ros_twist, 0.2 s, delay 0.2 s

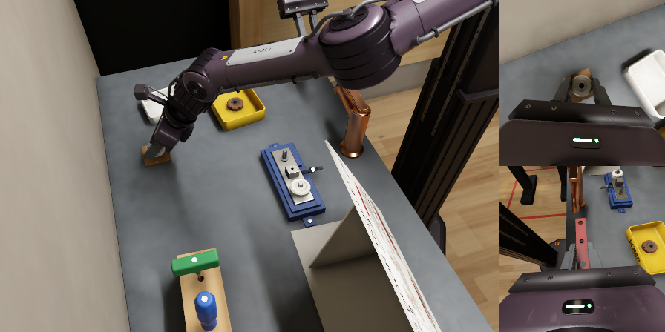R 257 -143 124, -5 75 -66, 100 6 0, 21. L 675 12 34, 51 -22 -83, -41 -91 -1, 41. Base. Camera 612 704 774, -14 -61 -78, -97 24 -2

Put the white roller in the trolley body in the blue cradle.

right_twist: {linear: {x: 0.000, y: 0.000, z: 0.000}, angular: {x: 0.00, y: 0.00, z: 0.00}}
right_gripper: {position: 0.000}
left_twist: {linear: {x: -0.139, y: 0.054, z: 0.106}, angular: {x: -0.01, y: 0.00, z: -0.14}}
left_gripper: {position: 0.031}
cmd_vel: {linear: {x: 0.000, y: 0.000}, angular: {z: 0.00}}
